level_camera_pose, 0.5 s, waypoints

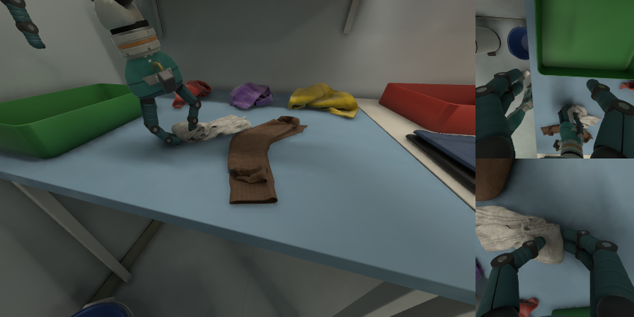R -121 153 317, 17 97 15, -74 23 -63, 27, tips 0 -23 145, 12 21 146, -12 21 146. L -373 -10 291, 0 100 1, 25 -1 97, 100, tips 0 59 146, 12 -58 147, -12 -58 147. Base. Head -20 35. Camera 176, 0 58 81, 100 0 0
R470538329517597515426523437027t500500500i500500500m500500500 L407497323500600501525499597100t500500500i500500500m500500500 B500500500 E500500

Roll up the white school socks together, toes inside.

R471539330518597515426523437017t500504500i500495500m500495500
